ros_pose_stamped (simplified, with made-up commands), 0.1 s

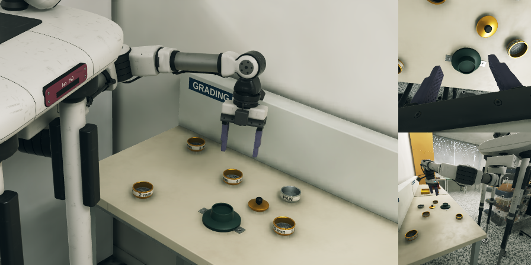R 590 -359 163, -16 -1 -99, 7 -100 0, 73. Base. Camera -873 -732 978, 84 28 -46, 34 -94 5
pose: {position: {x: 0.5901, y: -0.3587, z: 0.1633}, orientation: {x: 0.996, y: 0.035, z: -0.083, w: 0.002}}
gripper: {position: 0.0730}
base: {forward: 0.0000, left: 0.0000, turn_left: 0.000}

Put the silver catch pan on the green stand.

pose: {position: {x: 0.6137, y: -0.3985, z: 0.1424}, orientation: {x: 0.998, y: 0.008, z: -0.061, w: 0.003}}
base: {forward: 0.0000, left: 0.0002, turn_left: 0.000}
